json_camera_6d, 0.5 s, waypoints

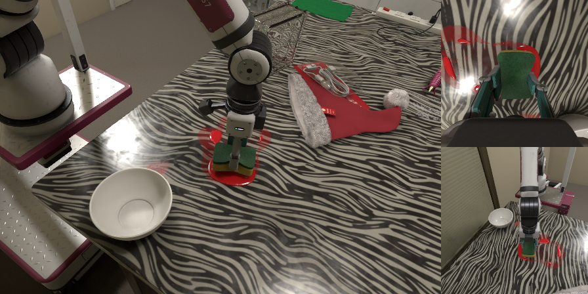R 34 14 661, -6 66 75, -15 74 -66, 48. Camera 547, 8 -66 -75
{"arm": {"position": [0.034, 0.014, 0.661], "rotation": [0.987, 0.151, -0.049, -0.146, 0.736, -0.661], "gripper": 0.048}}

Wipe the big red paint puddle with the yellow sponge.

{"arm": {"position": [0.021, 0.050, 0.639], "rotation": [0.987, 0.153, -0.049, -0.146, 0.736, -0.661], "gripper": 0.046}}
